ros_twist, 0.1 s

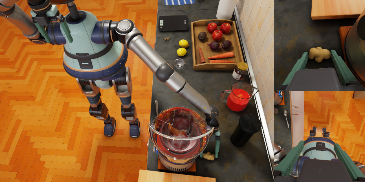R 283 23 566, 0 0 -100, 0 -100 0, 80. L 518 647 15, 62 1 -79, 2 -100 0, 60. Camera 888 443 1119, -55 -14 -82, -9 99 -11

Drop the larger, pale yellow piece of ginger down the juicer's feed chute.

right_twist: {linear: {x: 0.000, y: 0.000, z: 0.000}, angular: {x: 0.00, y: 0.00, z: 0.00}}
right_gripper: {position: 0.080}
left_twist: {linear: {x: 0.000, y: 0.000, z: 0.000}, angular: {x: 0.00, y: 0.00, z: 0.00}}
left_gripper: {position: 0.053}
